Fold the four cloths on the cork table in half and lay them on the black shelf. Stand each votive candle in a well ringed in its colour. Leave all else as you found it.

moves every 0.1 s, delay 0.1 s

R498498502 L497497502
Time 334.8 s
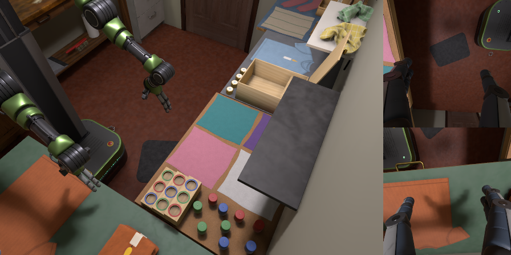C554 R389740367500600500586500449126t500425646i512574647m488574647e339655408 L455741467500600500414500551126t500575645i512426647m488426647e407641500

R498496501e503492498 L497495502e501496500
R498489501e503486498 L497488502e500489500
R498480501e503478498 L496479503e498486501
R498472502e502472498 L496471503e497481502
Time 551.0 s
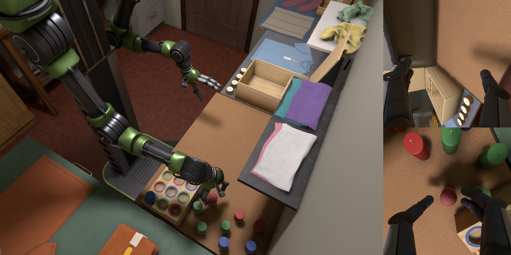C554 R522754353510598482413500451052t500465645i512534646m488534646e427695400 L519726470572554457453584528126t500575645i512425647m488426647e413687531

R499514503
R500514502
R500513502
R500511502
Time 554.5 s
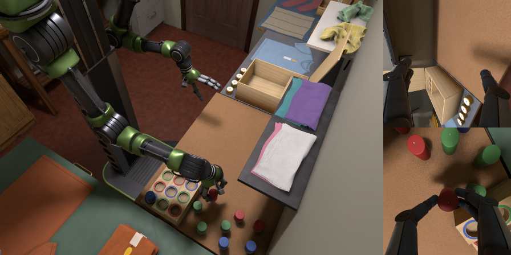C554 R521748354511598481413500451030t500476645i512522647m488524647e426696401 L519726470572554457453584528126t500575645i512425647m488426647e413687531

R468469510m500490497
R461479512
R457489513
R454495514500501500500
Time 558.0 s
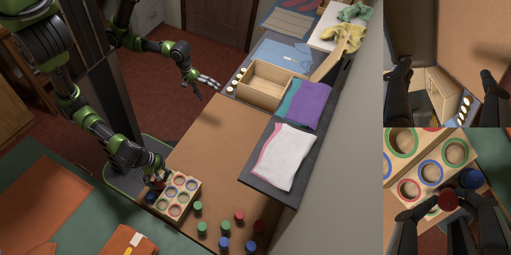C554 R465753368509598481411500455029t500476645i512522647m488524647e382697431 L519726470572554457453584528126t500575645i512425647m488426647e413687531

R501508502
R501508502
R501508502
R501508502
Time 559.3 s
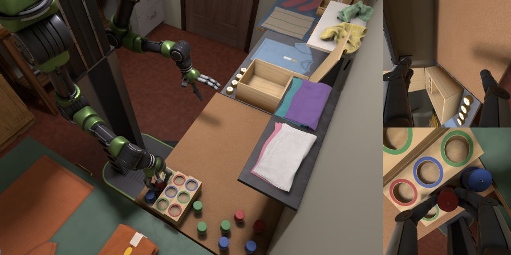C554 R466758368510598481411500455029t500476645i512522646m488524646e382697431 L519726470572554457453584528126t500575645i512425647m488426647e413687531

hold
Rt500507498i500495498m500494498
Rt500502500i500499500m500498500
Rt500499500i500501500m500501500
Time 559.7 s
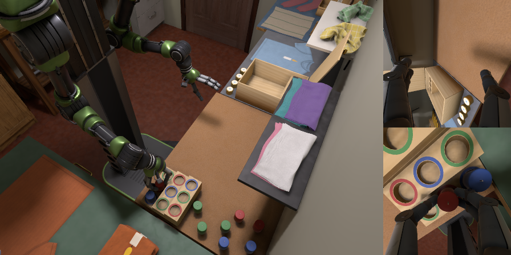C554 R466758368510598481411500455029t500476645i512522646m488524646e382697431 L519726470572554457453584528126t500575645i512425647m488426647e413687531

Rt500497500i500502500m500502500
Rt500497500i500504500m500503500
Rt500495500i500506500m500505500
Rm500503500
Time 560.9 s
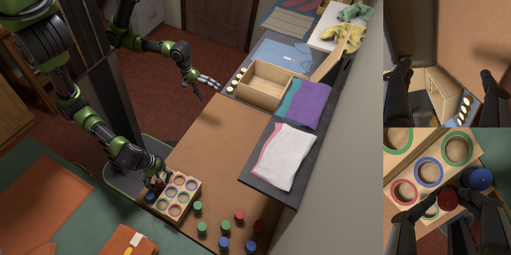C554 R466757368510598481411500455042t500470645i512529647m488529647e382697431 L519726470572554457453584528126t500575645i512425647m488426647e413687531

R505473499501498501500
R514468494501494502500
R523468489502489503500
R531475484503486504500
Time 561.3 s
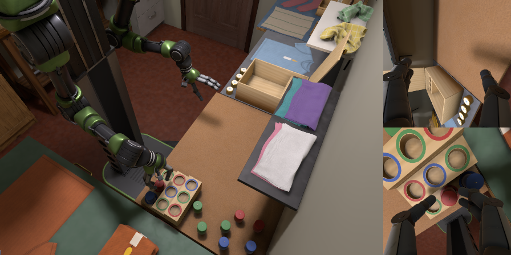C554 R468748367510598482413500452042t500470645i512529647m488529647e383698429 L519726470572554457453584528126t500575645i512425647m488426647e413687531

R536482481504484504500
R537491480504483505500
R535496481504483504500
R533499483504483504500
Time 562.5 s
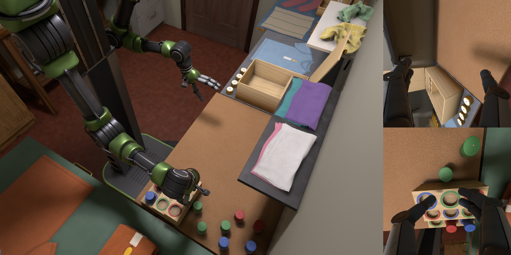C554 R499743349501600498451499413042t500470645i512529647m488529647e424695395 L519726470572554457453584528126t500575645i512425647m488426647e413687531

R521525489502492501500
R514526494501495501500
R508522497
R503514500
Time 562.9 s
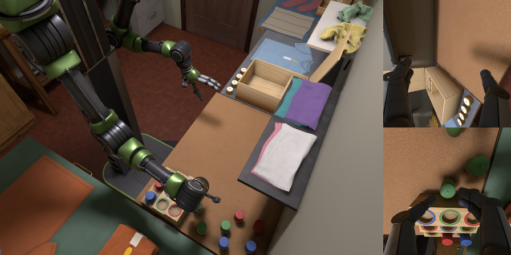C554 R506751346499600500459500409042t500470645i512529647m488529647e434690388 L520726470572554457453584528126t500575645i512425647m488426647e413687531

hold
hold
hold
hold
hold
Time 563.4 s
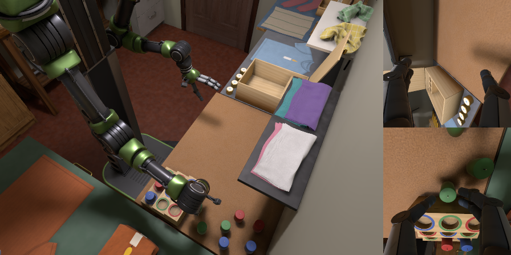C554 R506753345499600500460500408042t500470645i512529647m488529647e435690387 L519726470572554457453584528126t500575645i512425647m488426647e412687531

hold
R499500501
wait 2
R500503501t500496500i500504500m500504500
R500506502
R500510502m500503500
R500512502500500499500
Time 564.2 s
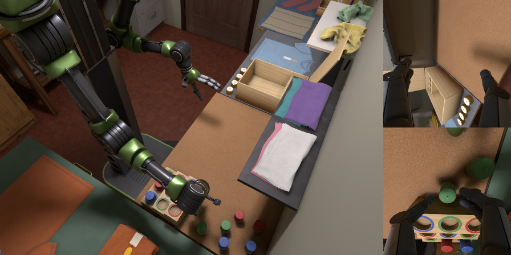C554 R506754345499600500460500408048t500467645i512532647m488532647e435690387 L519726470572554457453584528126t500575645i512425647m488426647e412687531

R500513501
R499513501
R500512501
R500510502
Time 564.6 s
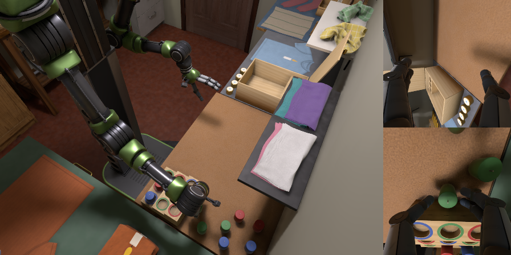C554 R506758345500600500460500408050t500466645i512533647m488533647e435690387 L519726470572554457453584528126t500575645i512425647m488426647e412687531

R500507502
R500504502499500500500
hold
hold
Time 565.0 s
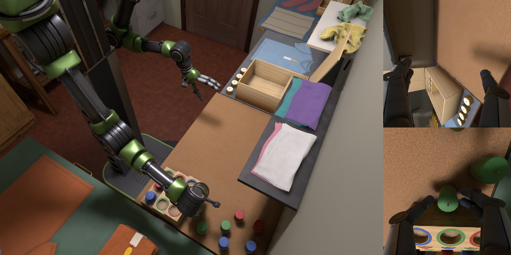C554 R506761345500600500460500409050t500466645i512533647m488533647e435689387 L519726470572554457453584528126t500575645i512425647m488426647e412687531

hold
Rt500504500i500496500m500496500
Rt500505500i500495500m500495500
Rt500505500i500495500m500495500
Rt500505500i500495500m500495500
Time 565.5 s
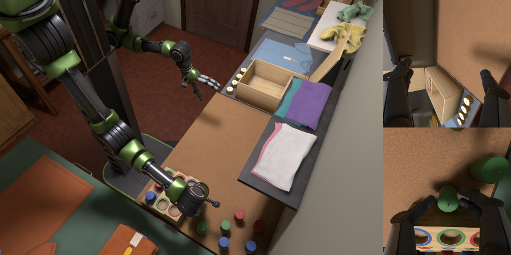C554 R506761345500600500460500408043t500469646i512530647m488529647e435689387 L519726470572554457453584528126t500575645i512425647m488426647e412687531

Rt500505500i500495500m500495500
Rt500505500i500495500m500495500
Rt500505500i500495500m500495500
Rt500500499i500495500m500499500
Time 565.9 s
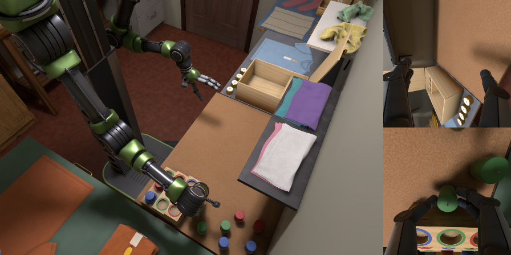C554 R506761345500600500460500408033t500474646i512524647m488525647e435689387 L519726470572554457453584528126t500575645i512425647m488426647e412687531

Rt500499500i500495500
Rt500503499i500499499m500497499
Rt500508499i500498499m500495499
Rt500509498i500498499m500494499
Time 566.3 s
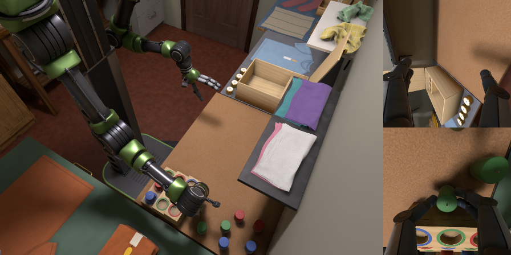C554 R506761345500600500460500408032t500474646i512522647m488524647e435689387 L519726470572554457453584528126t500575645i512425647m488426647e412687531

Rt500509498i500495499
Rm500492498
hold
hold
R500495501
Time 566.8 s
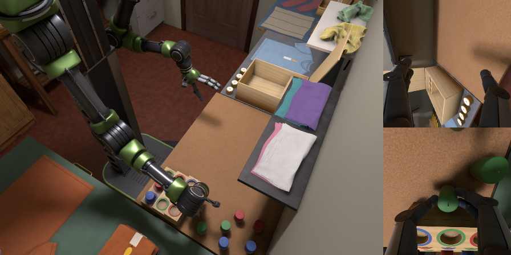C554 R506761345500600500460500408030t500476645i512522647m488525647e435689387 L519726470572554457453584528126t500575645i512425647m488426647e412687531

R500488501
R500480501
R500472502
R499463503
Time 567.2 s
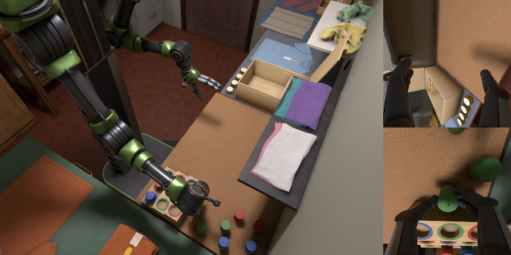C554 R506757345500600500460500408030t500476645i512522647m488525647e435690387 L519726470572554457453584528126t500575645i512425647m488426647e412687531

R498457505
R494457508500501500500t500509497i500493498m500491497
R489462513500502500500t500510497i500492498m500490497
R481470522500503500500t500511497m500489497
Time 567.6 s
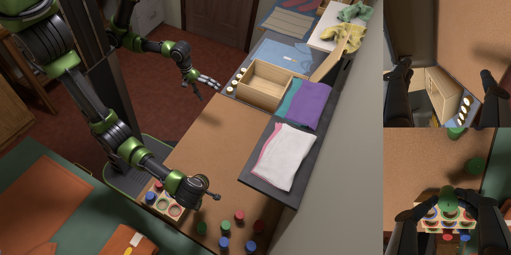C554 R505743347500600500459500409030t500476645i512522647m488524647e433691388 L519726470572554457453584528126t500575645i512425647m488426647e412687531

R474479531500504500500
R469488537500504501500
R467494539500505501500
R466498540500505501500
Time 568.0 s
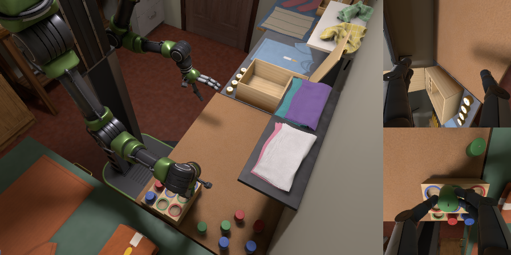C554 R497737356500600499455500411030t500476645i512522647m488524647e426695395 L519726470572554457453584528126t500575645i512425647m488426647e412687531

R466500540500505500500
R466501540501505500500
R467501539501505500500
R468503538
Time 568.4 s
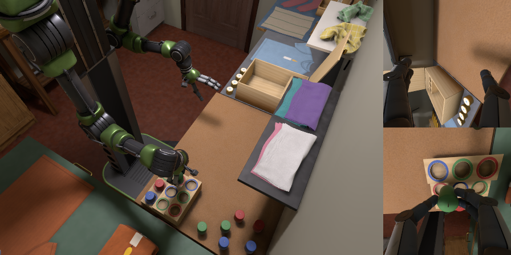C554 R486736368500600500450500413030t500476645i512522647m488524647e413699405 L519726470572554457453584528126t500575645i512425647m488426647e413687531

R470508535500504501500
R475518530
R480528524500503501500
R488534516t500509498i500494498m500491498
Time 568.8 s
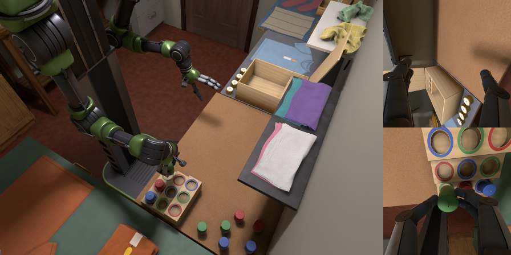C554 R476739378500600500447500415030t500476645i512522647m488524647e401701414 L519726470572554457453584528126t500575645i512425647m488426647e413687531

R494534509500501500500t500507498i500495498m500492498
R498529504
R499524502
R500515501
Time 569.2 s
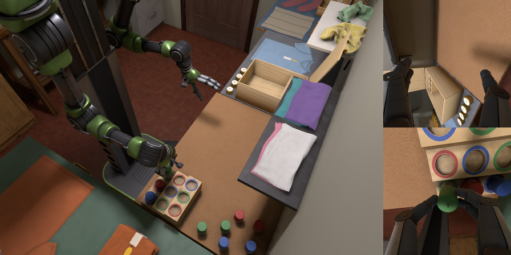C554 R474750381500600500446500416030t500476645i512522646m488524647e395700418 L519726470572554457453584528126t500575645i512425647m488426647e413687531

R500508501
hold
hold
hold
hold
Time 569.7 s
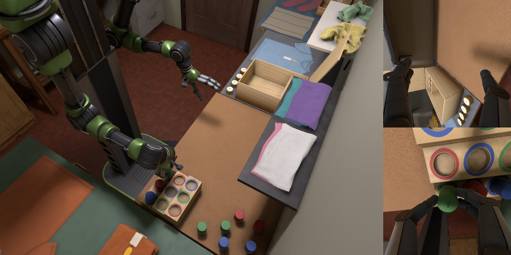C554 R474752381500600500446500416030t500476645i512522646m488524647e395700418 L519726470572554457453584528126t500575645i512425647m488426647e413687531

R501503501
R501505501
R500507501
R500507501
R500508501
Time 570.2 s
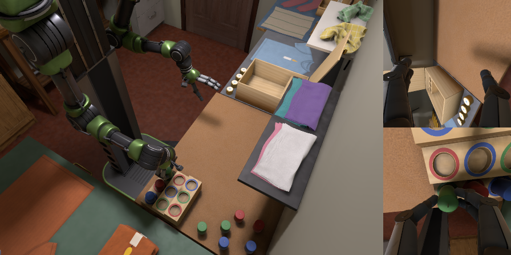C554 R474754381500600500446500416030t500476645i512522646m488524647e395700418 L519726470572554457453584528126t500575645i512425647m488426647e413687531

R500508501
R501508501
R501508502
R501508502
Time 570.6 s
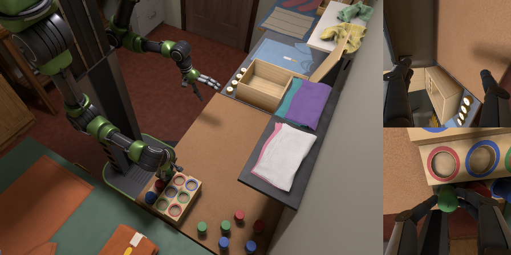C554 R474756381500600500446500416030t500476645i512522646m488524647e395700418 L519726470572554457453584528126t500575645i512425647m488426647e413687531

R500508502
R500506501
hold
R500500502t500509498m500491498
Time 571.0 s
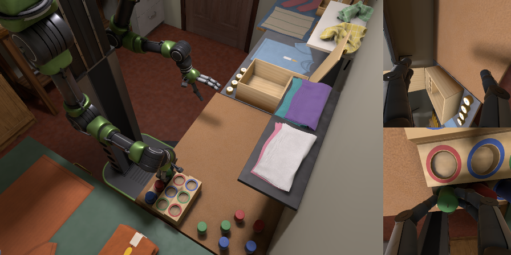C554 R474758381500600500446500416030t500476645i512521646m488524647e395700418 L519726470572554457453584528126t500575645i512425647m488426647e413687531

Ri500494499
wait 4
R500501501t500506498i500496499m500493498
Rt500502500i500499500m500498500
Rt500499500i500501500m500501500
R501501501t500498500i500503500m500503500
Rt500497500i500504500m500504500
Rt500496500i500506500m500505500
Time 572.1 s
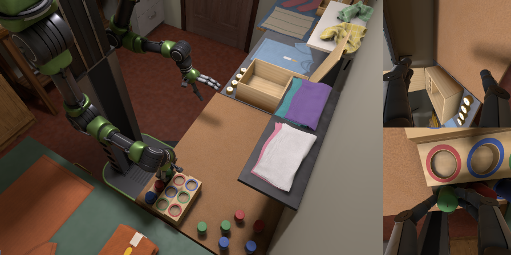C554 R474758381500600500446500416033t500474646i512523647m488525647e395700418 L519726470572554457453584528126t500575645i512425647m488426647e413687531

Rt500496500m500505500
Ri500504500m500505500
Rm500504500
hold
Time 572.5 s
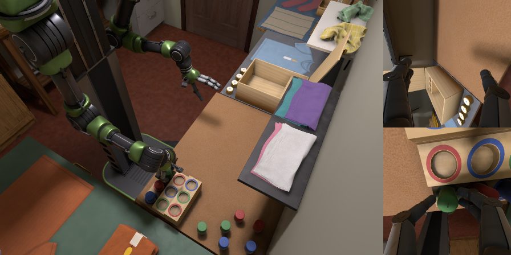C554 R474758381500600500446500416042t500470646i512528647m488530647e395700418 L519726470572554457453584528126t500575645i512425647m488426647e413687531

hold
hold
R500495501
R500489501
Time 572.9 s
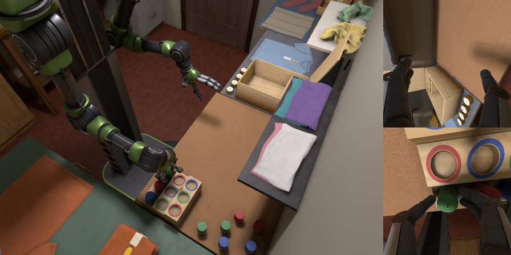C554 R474758381500600500446500416044t500469646i512529647m488532647e395700418 L519726470572554457453584528126t500575645i512425647m488426647e413687531

R501480500m500499500
R503473497
R508468490499502499500m500498500
R514467481498504498500
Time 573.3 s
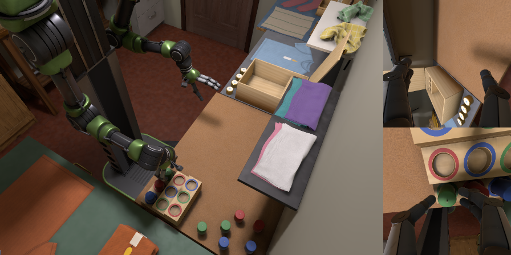C554 R474753381500600500446500416044t500469646i512529647m488531647e395700418 L519726470572554457453584528126t500575645i512425647m488426647e413687531

R519473472497506497500
R524481464496507496500
R526490460496507496500
R527496458496506496500
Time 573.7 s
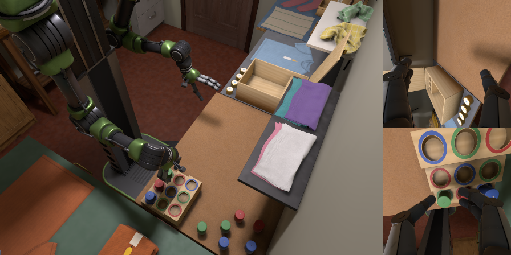C554 R479743373503600497441500419043t500469646i512529647m488530647e401701414 L519726470572554457453584528126t500575645i512425647m488426647e413687531

R528498457497506497500
R529500456497506497500
R529500455497506497500
R529500454496506497500
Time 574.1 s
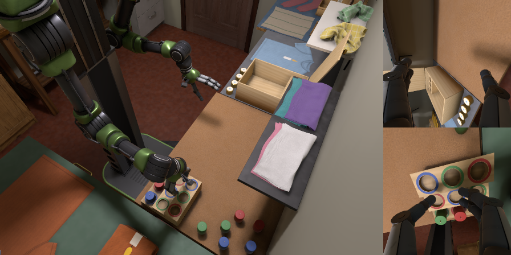C554 R488742358507600494436499423043t500469646i512529647m488530647e410700407 L519726470572554457453584528126t500575645i512425647m488426647e413687531

R529500455496506497500
R528500456496506496500
R527500458497506496500
R526501461497506496500
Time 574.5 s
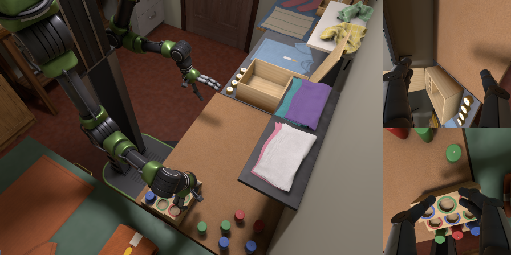C554 R498742343509599490431499428043t500469646i512529647m488530647e419697398 L519726470572554457453584528126t500575645i512425647m488426647e413687531

R524506463497505497500
R521512467497504497500
R517520474497504498500
R512526482498503498500
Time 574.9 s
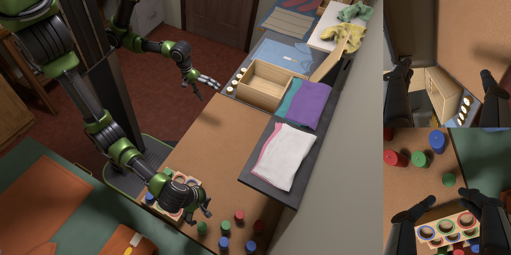C554 R506744330512598487426500432043t500469646i512529647m488530647e427693389 L519726470572554457453584528126t500575645i512425647m488426647e413687531

R507526489
R504521495
R502513499
hold
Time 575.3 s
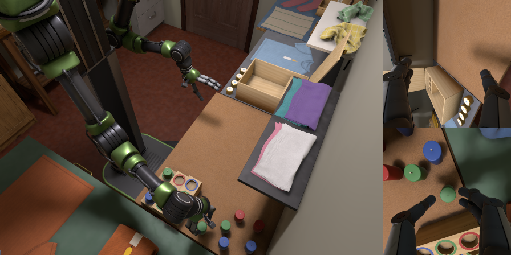C554 R510751325513598485425500434043t500469646i512529647m488530647e430691386 L519726470572554457453584528126t500575645i512425647m488426647e412687531

R500502501499500500500
hold
hold
hold
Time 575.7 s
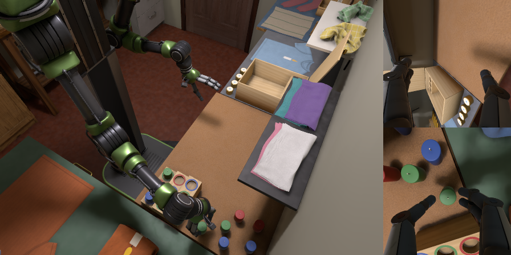C554 R510753324514598484425500434043t500469646i512529647m488530647e430691386 L519726470572554457453584528126t500575645i512425647m488426647e412687531

R500503502t500497500i500504500m500503500
R499506502
R499510502t500497500
R499512502
R499513502
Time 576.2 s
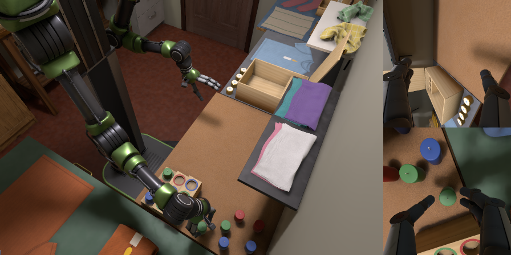C554 R510755324514598484425500434048t500467646i512532647m488532647e430691386 L519726470572554457453584528126t500575645i512425647m488426647e412687531

R499513502
R499512502
R500510502
hold
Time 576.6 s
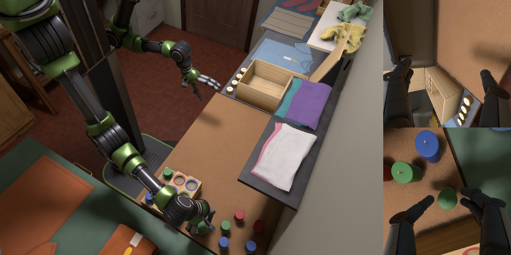C554 R510759324514598484425500434049t500466646i512533647m488533647e430691386 L519726470572554457453584528126t500575645i512425647m488426647e412687531

hold
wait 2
Rt500505500i500495500m500495500
hold
Rt500505500i500495500m500495500
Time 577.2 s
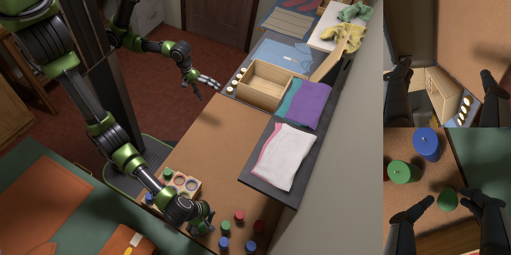C554 R510760324514598484425500434048t500467646i512532647m488532647e430691385 L519726470572554457453584528126t500575645i512425647m488426647e412687531

Rt500505500i500495500m500495500
Rt500505500i500495500m500495500
Rt500505500i500495500m500495500
Rt500505500i500495500m500495500
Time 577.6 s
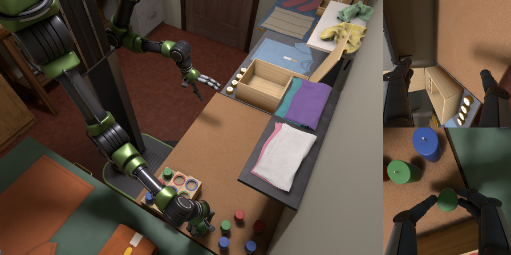C554 R510760325514598484425500434036t500473646i512526647m488526647e430691385 L519726470572554457453584528126t500575645i512425647m488426647e412687531

Rt500501500i500495500m500499500
Ri500495500
Rt500504499i500499500m500497499
Rt500509497i500497498m500493498
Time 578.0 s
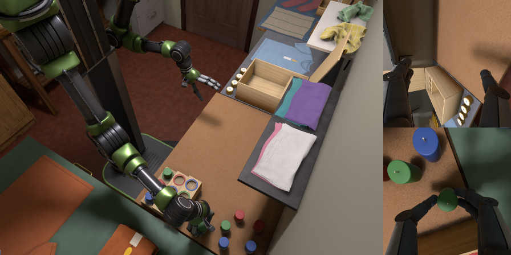C554 R510760325514598484425500434032t500474646i512522647m488525647e430691385 L519726470572554457453584528126t500575645i512425647m488426647e412687531

Rt500511497i500496498m500492498
Ri500495498
Ri500494499
hold
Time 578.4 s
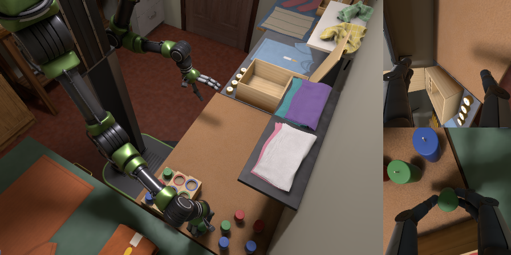C554 R510760325514598484425500434030t500476645i512522646m488525647e430691385 L519726470572554457453584528126t500575645i512425647m488426647e412687531

Rm500491498
Ri500494498
Ri500493498
hold
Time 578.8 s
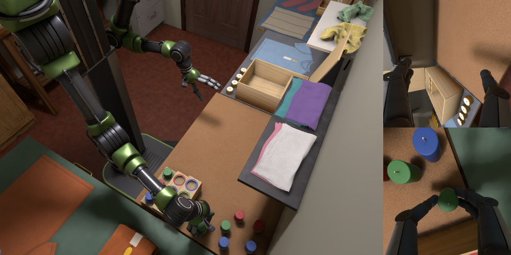C554 R510760325514598484425500434030t500476645i512522647m488525647e430691385 L519726470572554457453584528126t500575645i512425647m488426647e412687531

R500495501t500510497
R500488501
R500477501m500490497
R499468502i500493498
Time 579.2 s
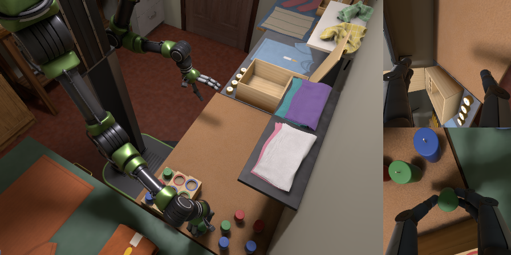C554 R510759324514598484425500434030t500476645i512522647m488525647e430691385 L519726470572554457453584528126t500575645i512425647m488426647e412687531

R496461504
R493457506t500511497i500492498
R484458511
R475463516
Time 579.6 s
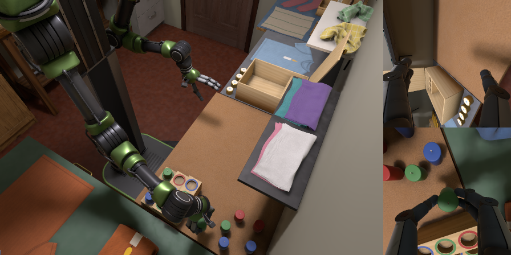C554 R509748325514598484425500434029t500476645i512522647m488524647e429692387 L519726470572554457453584528126t500575645i512425647m488426647e412687531

R466474521
R461485524
R458493526
R456498527
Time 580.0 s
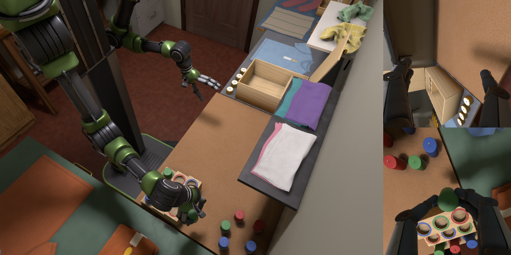C554 R500738330514598484425500434029t500476645i512522647m488524647e421696393 L519726470572554457453584528126t500575645i512425647m488426647e412687531

R455500527
R456501527
R457503526
R460506524
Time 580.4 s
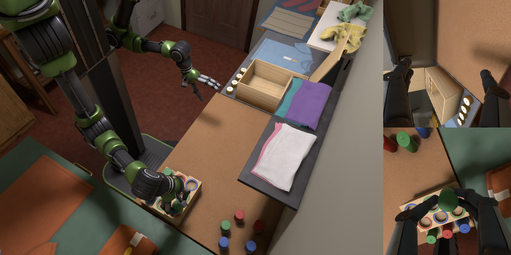C554 R485737338514598484425500434029t500476645i512522647m488524647e411699403 L519726470572554457453584528126t500575645i512425647m488426647e413687531

R466514522
R473522518
R482524512
R490522507
